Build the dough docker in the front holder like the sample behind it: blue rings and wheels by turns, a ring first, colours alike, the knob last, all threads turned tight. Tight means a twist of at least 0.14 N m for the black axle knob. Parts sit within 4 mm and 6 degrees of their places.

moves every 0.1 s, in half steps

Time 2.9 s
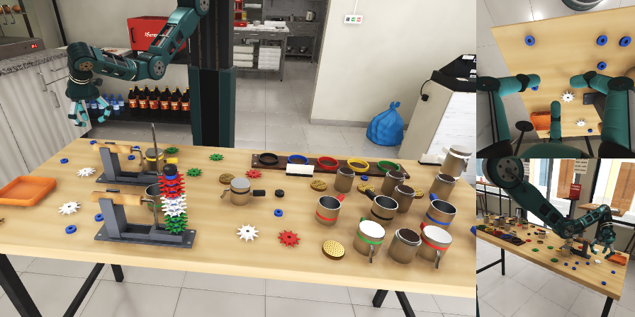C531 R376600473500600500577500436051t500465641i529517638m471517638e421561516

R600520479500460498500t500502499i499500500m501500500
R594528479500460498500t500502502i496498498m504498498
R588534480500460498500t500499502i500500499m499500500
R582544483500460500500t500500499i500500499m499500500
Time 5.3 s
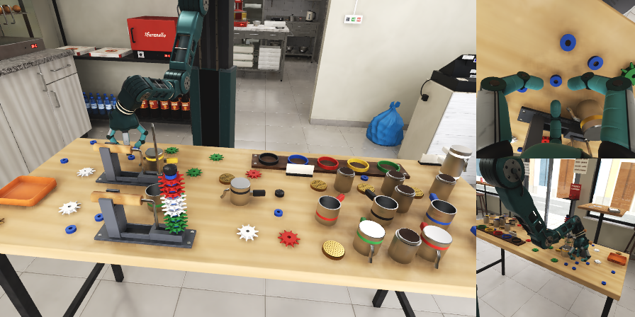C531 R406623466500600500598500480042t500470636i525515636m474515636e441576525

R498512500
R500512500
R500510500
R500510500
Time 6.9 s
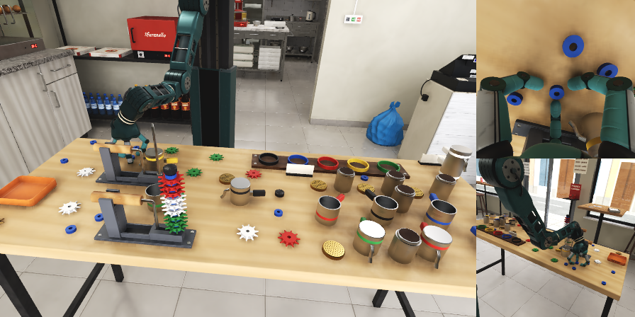C531 R406631466500600499598500480043t500470636i525515636m474515636e441577526

hold
hold
hold
hold
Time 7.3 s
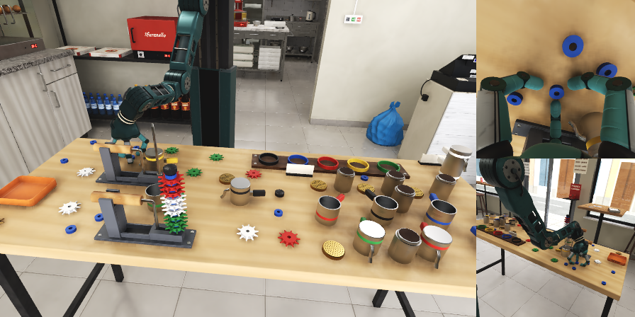C531 R406631466500600500598500480043t500470636i525515636m474515636e441577526

Rt500504500i497498500m503498500
Rt500505500i496498500m504498500
Rt500505500i496498500m504498500
Rt500504500i496498500m504498500
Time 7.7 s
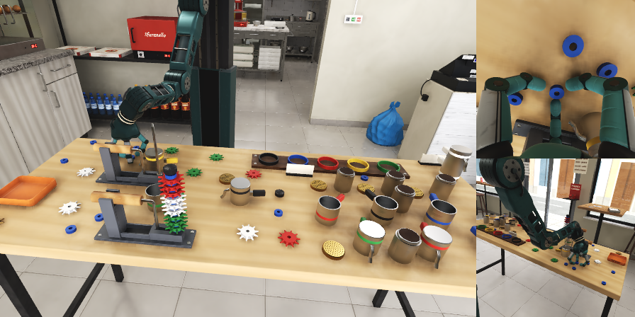C531 R406631466500600500598500480035t500475636i522513636m477513636e441577526

Ri496498500m504498500
Rt500502500i496498500m504498500
Rt500503500i496498500m504498500
Rt500503500i496498500m504498500
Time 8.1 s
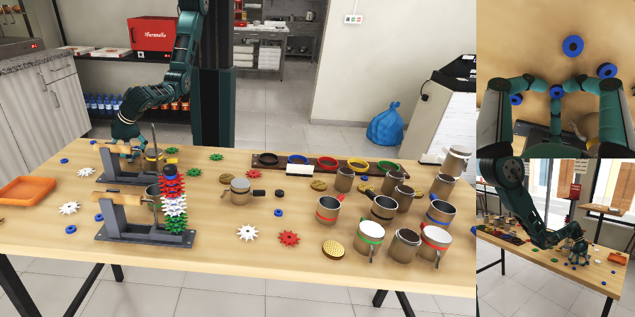C531 R406631466500600499598500480026t500478636i518510636m481511636e441577526

Rt500504500i496498500m504498500
Rt500504500i496498500m504498500
Rt500504500i500500501m500500501
Rt500500499i499499499m502499499
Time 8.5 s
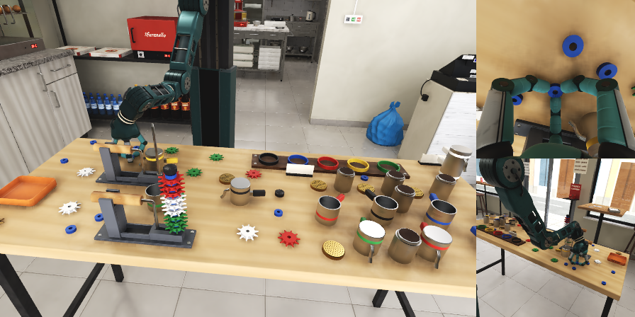C531 R406631466500600499598500480020t500481637i515509637m484509637e441577526

Rt500501498i496498497m504497497
Rt500503497i493496495m507496495
Rm507496495
hold
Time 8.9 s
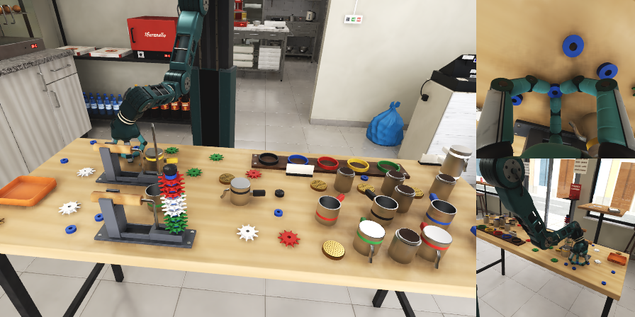C531 R406632466500600500598500480019t500481635i514508635m485509636e441577526

hold
R500486500502498502500
R502468498502496502500
R505440491500492500500
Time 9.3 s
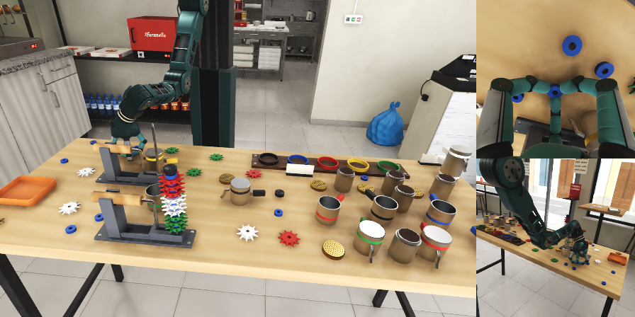C531 R406629465499600500598501481018t500481635i514508635m485509636e441577525

R508420485500486500500
R515404474500482500500
R520398465500478500500
R525398458500478500500
